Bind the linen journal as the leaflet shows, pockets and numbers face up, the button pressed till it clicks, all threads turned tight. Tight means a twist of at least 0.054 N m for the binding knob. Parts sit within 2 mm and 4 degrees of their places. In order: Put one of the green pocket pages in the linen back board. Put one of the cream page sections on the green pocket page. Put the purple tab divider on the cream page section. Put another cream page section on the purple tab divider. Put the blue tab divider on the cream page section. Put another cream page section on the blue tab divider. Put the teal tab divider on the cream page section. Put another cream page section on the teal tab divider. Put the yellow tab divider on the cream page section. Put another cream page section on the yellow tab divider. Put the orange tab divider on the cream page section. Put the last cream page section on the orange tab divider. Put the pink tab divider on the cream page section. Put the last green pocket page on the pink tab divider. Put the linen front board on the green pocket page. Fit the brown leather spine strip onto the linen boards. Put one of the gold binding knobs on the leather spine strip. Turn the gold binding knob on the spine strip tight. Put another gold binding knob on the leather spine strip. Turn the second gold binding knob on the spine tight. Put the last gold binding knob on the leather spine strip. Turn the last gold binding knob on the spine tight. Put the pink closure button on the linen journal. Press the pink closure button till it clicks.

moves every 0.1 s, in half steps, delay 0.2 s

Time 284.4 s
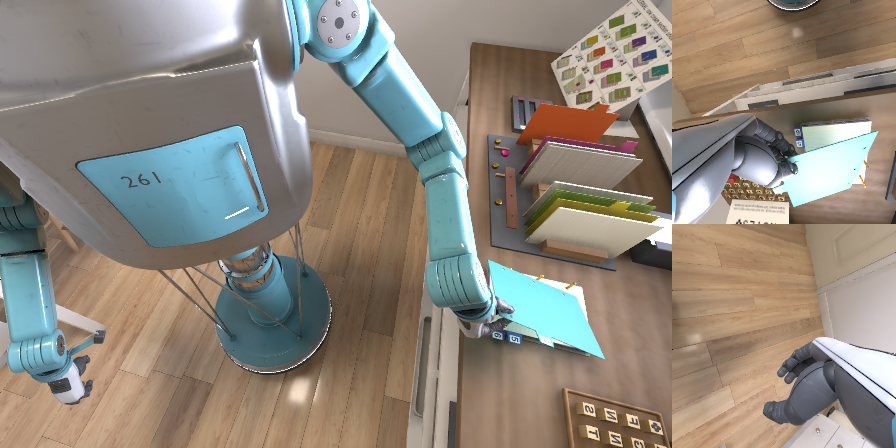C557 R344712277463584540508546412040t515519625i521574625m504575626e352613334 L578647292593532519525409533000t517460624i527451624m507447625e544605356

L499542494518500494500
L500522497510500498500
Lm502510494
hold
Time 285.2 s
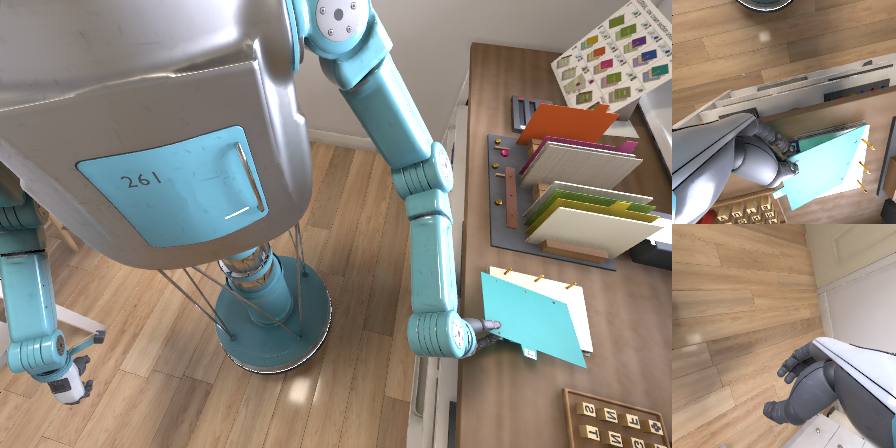C557 R344712277463584540508546412040t515519625i521574625m504575626e352613333 L577658290594522525519403516000t517460624i523449625m504449624e539607347

Lt504476489i499514493m500507496
L500500503
hold
Lt502476489i496515493
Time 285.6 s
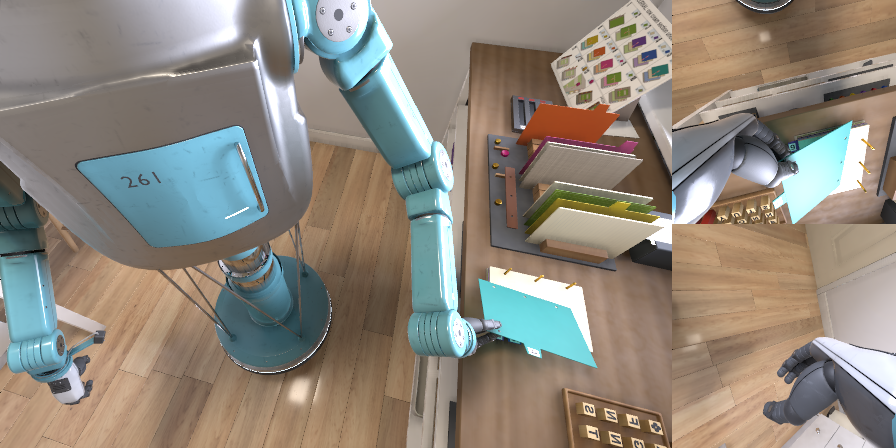C557 R344712277463584540508546412040t515519625i521574625m504575626e352613333 L578658290594522525519403516000t518460624i523448625m504451624e539607347

hold
L506496502501498496500
L518490510505498491500i494515493
L527486517507496485500
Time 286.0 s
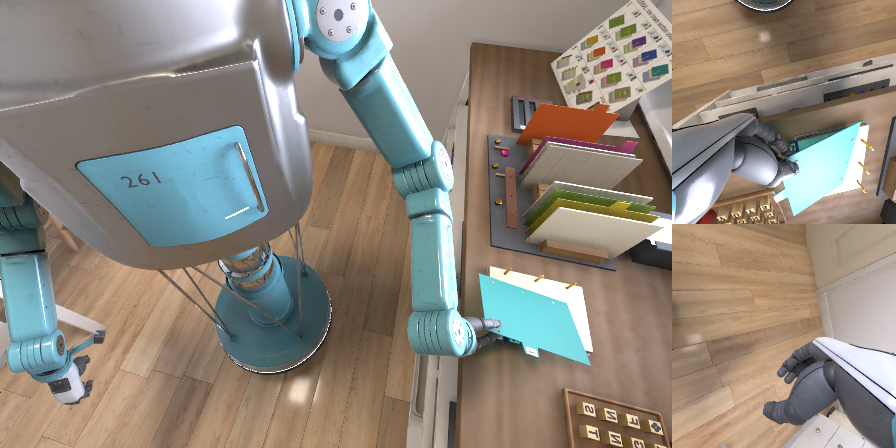C557 R344712277463584540508546412040t515519625i521574625m504575626e352613333 L578658291594522525518403516000t518460624i526450625m503450624e539607347

L532482521510496482500
L537486525507496485500t502476489i502514494
L541496526505498491500m501504498
L534510522t501477489i502515493
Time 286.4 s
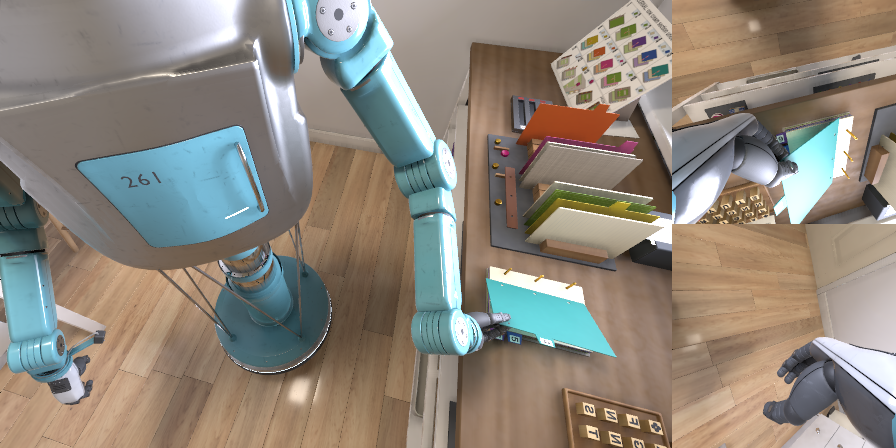C557 R344712277463584540508546412040t515519625i521574625m504575626e352613333 L583655294595512528509401511000t518459624i517448625m504452623e541606348

L517522511t499476489i498516492
L505522504
L500512500
hold
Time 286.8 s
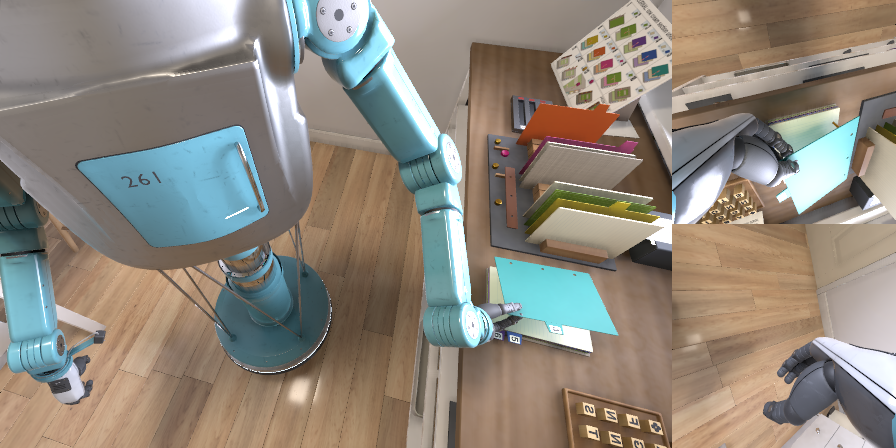C557 R344712277463584540508546412040t515519625i521574625m504575626e352613334 L590657298595507529505401509000t519459624i522448625m504450624e542606349

hold
L498502499503502500500
L500504500506504499500t499477489i499515493m501507496
L499504502507504498500
